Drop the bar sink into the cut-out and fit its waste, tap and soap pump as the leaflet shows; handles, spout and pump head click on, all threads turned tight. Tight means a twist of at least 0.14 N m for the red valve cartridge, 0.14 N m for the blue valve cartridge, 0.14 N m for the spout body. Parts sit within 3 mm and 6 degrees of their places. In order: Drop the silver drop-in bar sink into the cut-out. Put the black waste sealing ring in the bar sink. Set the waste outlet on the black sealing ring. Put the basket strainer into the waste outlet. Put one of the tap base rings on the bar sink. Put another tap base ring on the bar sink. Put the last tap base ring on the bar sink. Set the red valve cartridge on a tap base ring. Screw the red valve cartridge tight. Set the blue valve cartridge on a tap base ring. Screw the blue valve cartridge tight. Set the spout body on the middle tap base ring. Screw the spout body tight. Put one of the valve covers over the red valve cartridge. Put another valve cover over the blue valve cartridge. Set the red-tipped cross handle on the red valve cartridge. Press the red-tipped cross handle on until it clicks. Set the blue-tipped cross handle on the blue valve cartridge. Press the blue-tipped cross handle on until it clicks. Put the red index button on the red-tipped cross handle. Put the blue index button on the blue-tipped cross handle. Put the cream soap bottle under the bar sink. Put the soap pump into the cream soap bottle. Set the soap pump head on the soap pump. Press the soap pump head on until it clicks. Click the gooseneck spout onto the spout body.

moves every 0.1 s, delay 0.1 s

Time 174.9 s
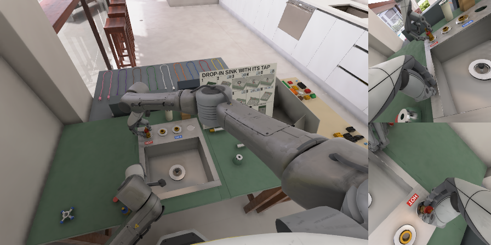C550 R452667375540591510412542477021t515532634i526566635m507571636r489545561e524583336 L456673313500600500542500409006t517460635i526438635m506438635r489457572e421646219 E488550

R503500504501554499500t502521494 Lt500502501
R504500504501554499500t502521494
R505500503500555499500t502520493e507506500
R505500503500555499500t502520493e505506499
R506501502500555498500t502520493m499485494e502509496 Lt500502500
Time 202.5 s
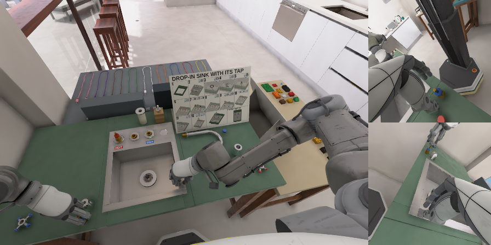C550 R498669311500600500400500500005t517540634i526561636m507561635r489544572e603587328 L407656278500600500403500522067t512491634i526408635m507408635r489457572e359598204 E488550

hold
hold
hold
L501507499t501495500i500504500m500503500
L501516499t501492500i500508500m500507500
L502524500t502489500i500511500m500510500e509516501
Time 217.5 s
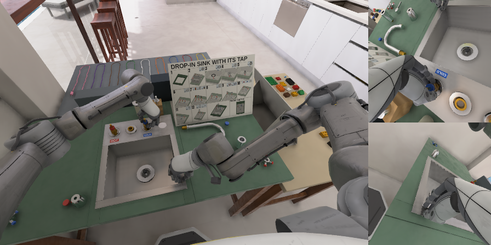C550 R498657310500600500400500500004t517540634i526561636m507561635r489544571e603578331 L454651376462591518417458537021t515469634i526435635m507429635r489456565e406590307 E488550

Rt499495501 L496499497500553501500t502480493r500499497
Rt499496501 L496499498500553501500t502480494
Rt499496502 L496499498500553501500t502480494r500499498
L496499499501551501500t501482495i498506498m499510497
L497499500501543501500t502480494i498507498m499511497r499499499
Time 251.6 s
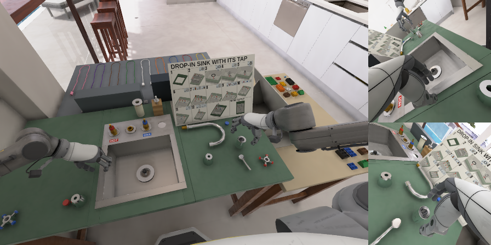C550 R563641349499600500433499574075t511506634i526596635m507597635r489544571e644544291 L415653318500600500402500479034t514474634i525424635m507425635r489456571e351582241 E488550

hold
hold
hold
Re501507498
Re503513494
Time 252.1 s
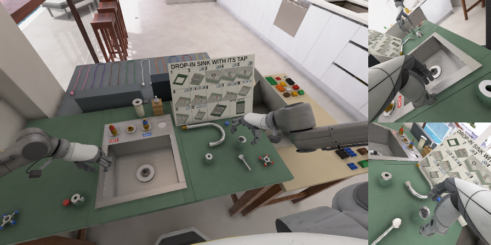C550 R563641349499600501433499574075t511506634i526596635m507597635r489544571e644544291 L416653318500600500402500479034t514474634i525424635m507425635r489456571e351582241 E488550

Re503515493
Re504516492
Re504517492
Re503518492
Re503520491
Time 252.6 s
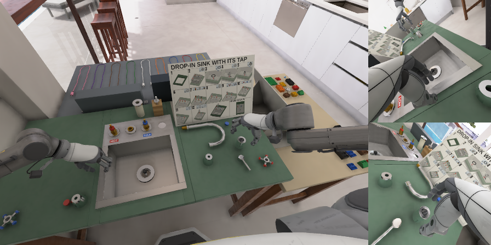C550 R563642349499600500432499574075t511506634i526596635m507597635r489544571e646551287 L416653318500600500402500479034t514474634i525424635m507425635r489456571e351582241 E488550

Re503521490
Re502523490
hold
Re500510497
hold
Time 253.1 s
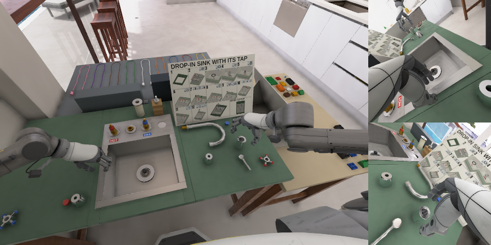C550 R563641349499600500432499574075t511506634i526596635m507597635r489544571e647560282 L416653318500600500402500479034t514474634i525424635m507425635r489456571e351582241 E488550

hold
hold
R500503499500501499500t501504500i500496500m499496500
R500508499t501508500i500492500m499493500
R501513499t502510500i500489500m500490500
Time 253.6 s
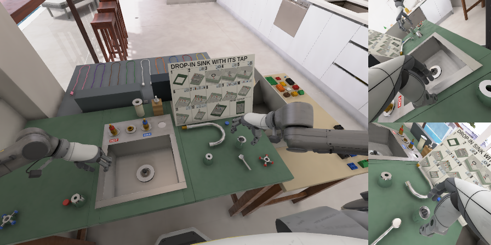C550 R563642349500600500433499574074t511506634i526596635m507596635r489544571e648562281 L416653318500600500402500479034t514474634i525424635m507425635r489456571e351582241 E488550

R501516499500500499500t502511500i500489500m500489500
R500514499t502510500i500489500m500489500
R499510499t502510500i500489500m500489500
R500505499t501509500i500489500m500489500
Rt501509500i500489500m500489500
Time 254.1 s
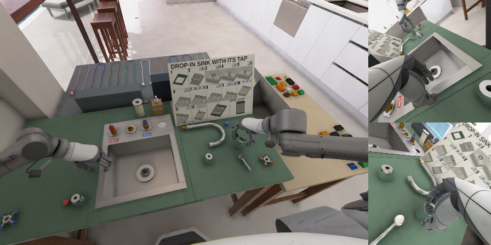C550 R563649349501600500433501574042t514522634i526579635m507580635r489544571e647568281 L416653318500600500402500479034t514474634i525424635m507425635r489456571e351582241 E488550

Rt501509500i500495500m500495500
Rt500499500i500499500m500499500
Rt500505499i499497499m500498499
Rt501511497i499493498m500494497r500500497
Rt501517496i499491498m500492497
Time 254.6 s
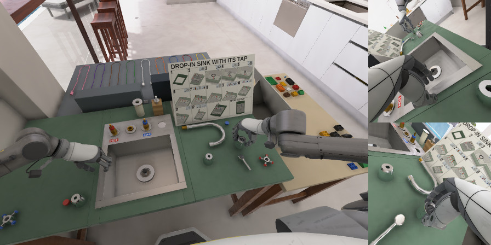C550 R563649349501600500433500574031t514525634i526573636m507573636r489544571e647569281 L416653318500600500402500479034t514474634i525424635m507425635r489456571e351582241 E488550

Rt501516496r500500497
Rt501517496i499490498m500491498r500500497
Rt501517496r500500497
R500498499t501517495r500500497 Li500501500m500501500
R500492499t501518495m499492497r500501497 Lt501496500i500504500m500505500
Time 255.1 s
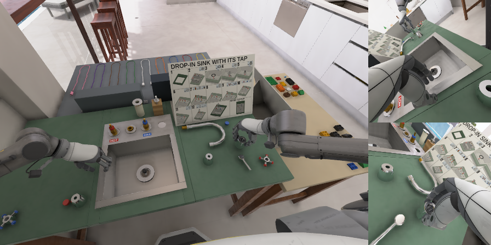C550 R563649349501600500433500574028t515527634i526571636m507571636r489544566e647569281 L416653318500600500402500479034t514474634i525424635m507425635r489456571e351582241 E488550

R498484500500499500500t501518495r500501497 Lt501493500i500508500m500508500
R490473501500497500500t501517496r500501497 Lt502490500i500510500m500511500
R480465502500495500500t501517496r500501497 Lt502490500i500511500m500507500
R465470505500494500500t501517496 Lt501492501i500504500m500505500
R454481507500492500500t502517496r500501499 Lt500498501i500504500m500503500
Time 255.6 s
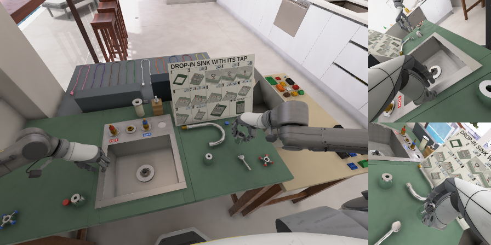C550 R559639350501600500430500572028t515527634i526571636m507571636r489545562e646563284 L416653318500600500402500479014t516465634i525435635m507435635r489456571e351582241 E488550

R448491508500490500500t502518496 Lt500498500
R447495509500488500500t502518496 L500500499t500494498i500505499m500504499
R447497509500486501500t502518496 L500503499t500498500i500501500m500501500
R447498508500484501500t502518495 L500506498t500494498i500502499m500503499
R446499508500482501500t502518495 L501506498t500502501i500499501m500499501
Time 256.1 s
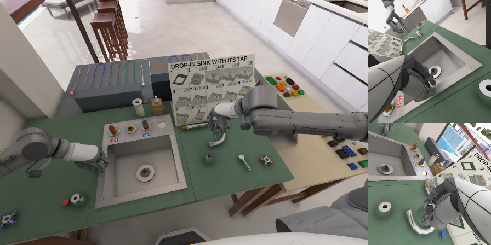C550 R533634355501600500418501557028t515527634i526571636m507571636r489546560e633575304 L416653318500600500402500479002t517458634i525440635m507440635r489456571e351582241 E488550

R446498508500481500500t502518495i498490497e459506542 L501505499m500499500
R447498508501479500500t502517496 L500506499
R447498508501478501500t502517496 L500506499
R447499508500477501500t502517496 L500505499
R447498509500478501500t502518495 L500504499i500499500
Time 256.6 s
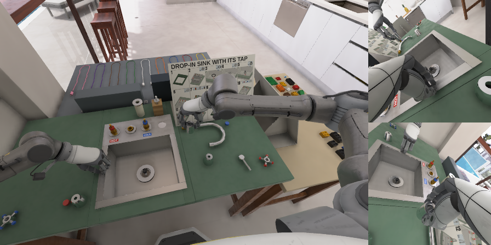C550 R504635359501600500403501523028t515527634i526571636m507571636r489546561e611579325 L416657318500600500402500479004t517460634i525440636m507439635r489456571e352584241 E488550

R447498509500479501500t502518495
R447498509500479500500t502518495 L499504499i501498500
R447498509501481500500t501518495 Li501497501
R447498509501483501500t501518496
R447499508501485501500t501518496 L499504499i500497501
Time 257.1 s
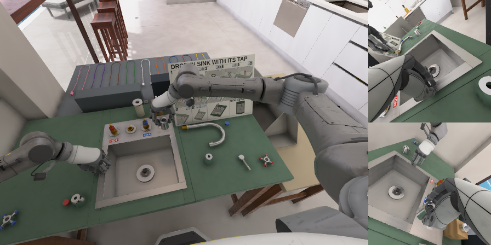C550 R475635365501600500401501484028t515527634i526571636m507571635r489546561e581577341 L416657318500600500402500479004t517460635i526441635m507439635r489456571e352585241 E488550

R447498508501487500500t501518495 Li500496501m500499501
R448499509501489500500t501518495
R448500509500491501500t501518495
R450505509500493501500t501518495
R456511508501494500500t501518495 Li501496502m501499501
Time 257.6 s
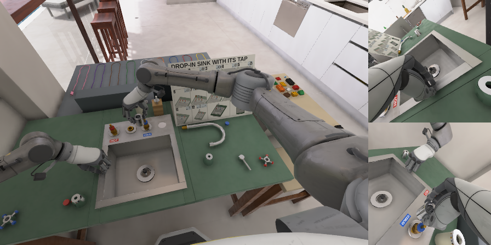C550 R447635369500600500408500461028t515527634i526571636m507571635r489546561e547576344 L416657318501600500402501479005t517460635i525440635m506439635r489456571e352585241 E488550

R473515505502496500500t501518495
R489516502t501517496
R500510501t501517496 Li501496501
Rt501518496
R502500500500500500500t501518495 Lm500499501
